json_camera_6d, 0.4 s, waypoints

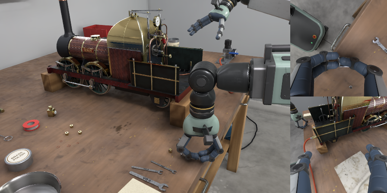R 253 -270 1061, -62 77 -16, -61 -34 71, 126, tips 0 -75 146, 12 74 147, -12 74 147. L 149 173 683, 6 90 44, -100 4 4, 1, tips 0 11 128, 12 -8 130, -12 -7 130. Camera 463, -4 -90 -44
{"right": {"position": [0.253, -0.270, 1.061], "rotation": [-0.495, -0.540, -0.681, -0.612, -0.340, 0.714], "gripper": 0.126, "thumb": [0.000, -0.075, 0.146], "index": [0.012, 0.074, 0.147], "middle": [-0.012, 0.074, 0.147]}, "left": {"position": [0.149, 0.173, 0.683], "rotation": [-0.018, 0.442, -0.897, -0.998, 0.042, 0.041], "gripper": 0.001, "thumb": [0.000, 0.011, 0.128], "index": [0.012, -0.008, 0.130], "middle": [-0.012, -0.007, 0.130]}}

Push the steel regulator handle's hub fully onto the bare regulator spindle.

{"right": {"position": [0.253, -0.270, 1.061], "rotation": [-0.495, -0.540, -0.681, -0.612, -0.340, 0.714], "gripper": 0.126, "thumb": [0.000, -0.075, 0.146], "index": [0.012, 0.074, 0.147], "middle": [-0.012, 0.074, 0.147]}, "left": {"position": [0.132, 0.135, 0.676], "rotation": [0.008, 0.451, -0.892, -0.998, 0.065, 0.024], "gripper": 0.000, "thumb": [0.000, 0.005, 0.125], "index": [0.012, -0.004, 0.128], "middle": [-0.012, -0.004, 0.128]}}
